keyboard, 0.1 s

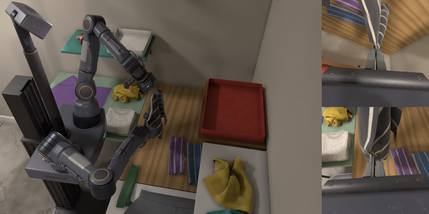R -85 1188 1050, 16 65 75, 98 -1 -20, 2. L -44 1001 1136, 48 87 13, -27 0 96, 3. Base. Camera 2154, -1 70 72, 100 2 0

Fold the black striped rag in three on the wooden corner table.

R> a1 r5 s3 k2 z2 L> f2 w5 k1 q3 j1 z2
